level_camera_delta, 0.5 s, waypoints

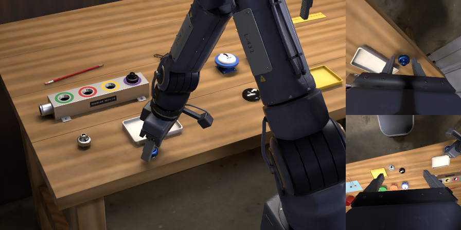R 240 586 1100, 0 100 0, -94 0 -33, 110. L -29 857 976, -24 97 11, -41 0 -91, 46. Camera 876, 1 61 79, 100 -2 0

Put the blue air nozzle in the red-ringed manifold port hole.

R500500500500500500500 L500502500500500500480
